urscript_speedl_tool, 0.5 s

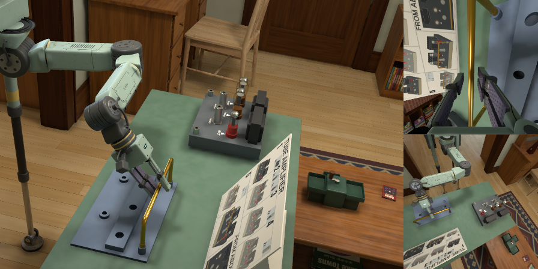R -19 844 1005, 62 78 -12, -76 63 16, 29. Base. Camera 960, 6 55 83, 99 -11 0

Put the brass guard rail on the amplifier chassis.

speedl(in_tool([0.000, -0.001, 0.001, 0.00, 0.00, 0.00]), a=5)
rq_move(255)
set_base([0.000, 0.000, 0.000])
